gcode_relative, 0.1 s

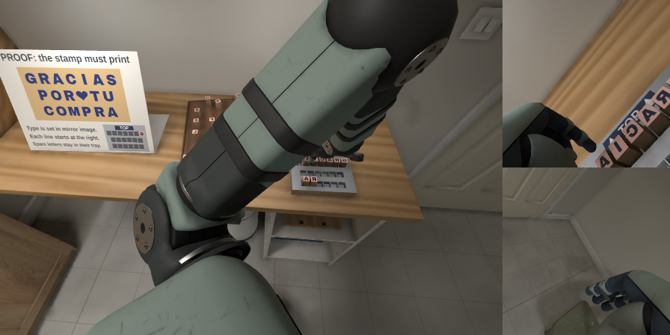R 398 -340 203, 0 0 -100, 94 -35 0, 81, tips 13 -10 103, 18 89 104, 3 90 105, -11 90 102. L 452 319 67, 1 2 -100, -56 -83 -3, 11, tips 12 -22 104, 13 -56 105, 5 -36 60, -8 -34 55. Base. Head 58 54. Camera 92 60 581, 31 49 -81, 85 -53 0

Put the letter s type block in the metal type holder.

T1 G91 G1 X-0.3 Y-0.2 Z0.0
T2 G91 G1 X-1.6 Y1.8 Z6.1 A0.0 B0.0 C-2.0 S11.8
T2 M100 (middle) 0.0 0.6 1.0
